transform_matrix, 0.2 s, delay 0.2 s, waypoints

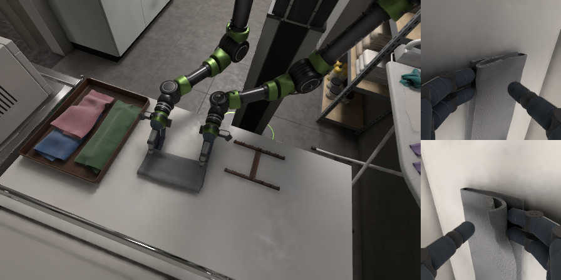R 572 -372 891, 73 6 -68, -68 -5 -74, 36, tips 0 -27 146, 12 26 147, -12 26 147. L 548 -175 890, 73 5 -68, 68 5 73, 37, tips 0 28 145, 12 -26 147, -12 -26 147. Base. Camera 861 -110 1628, -48 -8 -87, -32 94 9
right matrix: 0.075 -0.675 0.734 0.572 -0.997 -0.050 0.056 -0.372 -0.001 -0.736 -0.677 0.891; gripper: 0.036; thumb: 0.000 -0.027 0.146; index: 0.012 0.026 0.147; middle: -0.012 0.026 0.147
left matrix: -0.070 0.681 0.729 0.548 0.998 0.052 0.047 -0.175 -0.006 0.730 -0.683 0.890; gripper: 0.037; thumb: 0.000 0.028 0.145; index: 0.012 -0.026 0.147; middle: -0.012 -0.026 0.147
base: 0.000 0.000 0.000

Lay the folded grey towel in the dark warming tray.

right matrix: 0.073 -0.682 0.727 0.571 -0.997 -0.049 0.054 -0.372 -0.001 -0.729 -0.684 0.893; gripper: 0.037; thumb: 0.000 -0.027 0.145; middle: -0.012 0.026 0.146
left matrix: -0.069 0.686 0.725 0.546 0.998 0.052 0.046 -0.175 -0.006 0.726 -0.688 0.893; middle: -0.012 -0.026 0.146
base: 0.000 0.001 0.000
